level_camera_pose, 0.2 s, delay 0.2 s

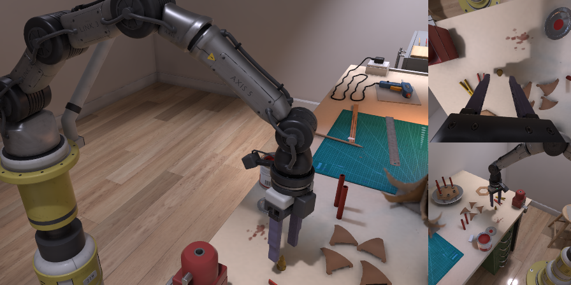R 123 488 479, 1 100 0, 74 0 67, 44. Camera 542, 0 49 87, 100 1 0
R531622370501600500574500567044

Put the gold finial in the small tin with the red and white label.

R531631370500600500574500567031
